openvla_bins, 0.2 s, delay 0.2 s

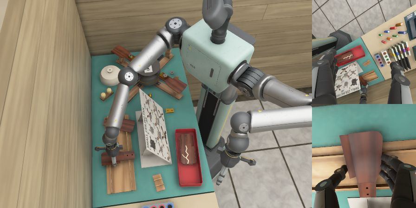R -243 312 1638, -1 57 82, -13 -81 56, 80, tips 0 -49 145, 23 49 147, 0 48 147, -23 46 147. L 290 262 1175, 1 56 83, -44 75 -50, 126, tips 0 76 145, 23 -74 147, 0 -74 147, -23 -74 147. Base. Camera 1565, 0 -56 -83

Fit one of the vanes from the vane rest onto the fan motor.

128 123 123 128 128 128 131 128 128 128 128 128 128 128 128 128 128 128 128 128 128 128 128 128 128 255 128 128 128 128 128 128 128 128 128 128 128 128 128 128 128
